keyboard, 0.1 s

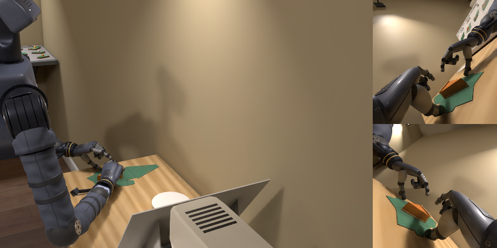R -229 879 1496, 22 58 78, -2 -80 60, 48, tips 12 4 124, 15 90 125, 6 44 75, -10 40 66, -22 40 59. L -288 879 1583, 81 58 -8, -55 80 23, 48, tips 12 -4 124, 15 -91 126, 6 -43 74, -9 -40 66, -21 -39 60. Camera 926, 2 39 92, 100 -6 0

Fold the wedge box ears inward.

R> a1 f1 w1 z2 L> d1 f1 s1
